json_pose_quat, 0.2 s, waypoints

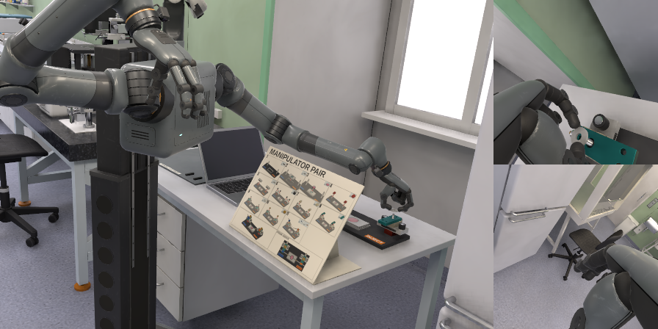R 339 -448 530, 0 0 -100, 98 -19 0, 96, tips 17 -13 122, 29 106 123, 6 107 125, -18 107 121. L 682 378 99, -2 0 -100, -90 -44 1, 9, tips 18 -28 108, 25 -61 109, 6 -45 63, -14 -43 57. Base. Camera 821 -1219 715, -37 88 -31, 91 41 7
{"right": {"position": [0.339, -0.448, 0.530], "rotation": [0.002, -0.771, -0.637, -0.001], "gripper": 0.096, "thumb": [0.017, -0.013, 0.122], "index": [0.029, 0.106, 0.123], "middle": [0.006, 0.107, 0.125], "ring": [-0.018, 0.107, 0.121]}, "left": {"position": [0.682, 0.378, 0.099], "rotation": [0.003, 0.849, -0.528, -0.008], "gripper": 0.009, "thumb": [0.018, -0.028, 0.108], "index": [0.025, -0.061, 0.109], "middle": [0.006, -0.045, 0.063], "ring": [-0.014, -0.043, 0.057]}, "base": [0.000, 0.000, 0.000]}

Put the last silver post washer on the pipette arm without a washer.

{"right": {"position": [0.339, -0.448, 0.531], "index": [0.029, 0.106, 0.124]}, "left": {"position": [0.682, 0.378, 0.097], "rotation": [0.002, 0.849, -0.528, -0.005], "gripper": 0.000, "thumb": [0.019, -0.033, 0.105], "index": [0.024, -0.055, 0.106], "ring": [-0.013, -0.043, 0.057]}}
